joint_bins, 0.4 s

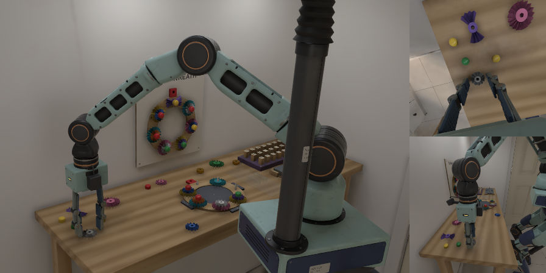R joints -51 53 12 80 -12 49 45, 336 500 811, -1 0 -100, 36 -93 0, 50. Torso joints 329. Base. Camera -780 593 1490, 88 -33 -35, -33 -94 5

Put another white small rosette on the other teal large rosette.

128 130 128 128 128 126 128 92 128 128 128 128
